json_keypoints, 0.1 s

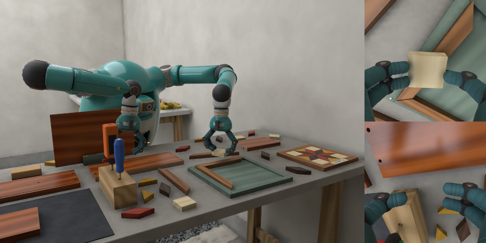R 366 -238 91, -4 -13 -99, 39 91 -14, 46, tips 0 -32 130, 12 31 131, -12 31 131. L 540 91 62, -2 -1 -100, 96 28 -2, 44, tips 0 33 131, 12 -28 131, -12 -28 131. Base. Camera 1265 -806 432, -71 67 -21, 69 72 -1
{"right": {"points": [371.5, -221.6, 209.6, 353.6, -267.9, 95.5, 379.2, -207.6, 86.2], "thumb": [0.0, -32.4, 129.8], "index": [11.5, 30.7, 130.6], "middle": [-11.5, 30.9, 130.9]}, "left": {"points": [542.4, 92.1, 182.1, 570.9, 100.3, 61.5, 509.8, 82.3, 62.7], "thumb": [0.0, 33.0, 130.9], "index": [11.5, -27.9, 130.8], "middle": [-11.5, -27.8, 130.9]}, "base": [0.0, 0.0, 0.000]}

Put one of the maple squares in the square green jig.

{"right": {"points": [371.5, -221.6, 209.6, 353.5, -267.9, 95.5, 379.1, -207.4, 86.2], "thumb": [0.0, -33.1, 130.6], "index": [11.5, 30.9, 130.5], "middle": [-11.5, 31.2, 131.0]}, "left": {"points": [545.1, 86.3, 182.3, 567.7, 91.9, 62.0, 520.3, 78.7, 62.6], "thumb": [0.0, 19.0, 124.9], "index": [11.5, -16.9, 126.8], "middle": [-11.5, -16.8, 126.9]}, "base": [-0.1, -0.1, 0.000]}
